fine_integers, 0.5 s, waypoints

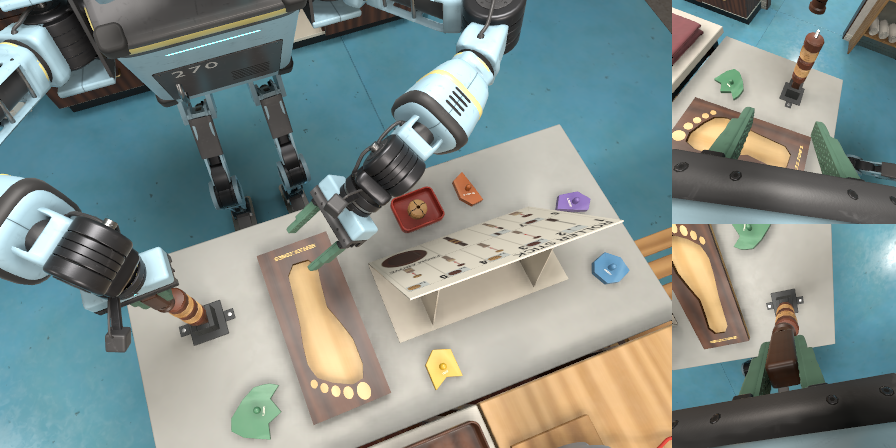R 560 -206 340, 0 0 -100, 5 -100 0, 25. L 545 40 301, 13 -75 -65, -99 -17 -1, 66. Base. Camera 804 3 1052, -35 12 -93, 34 94 0
55983,-20621,33993,31360,794,-72,2517,54486,3989,30139,18691,-15775,8740,6608,0,0,0

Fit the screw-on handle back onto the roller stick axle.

55735,-20646,33671,31360,795,-65,1517,54570,4438,30281,18701,-15791,8735,6608,9,-3,0
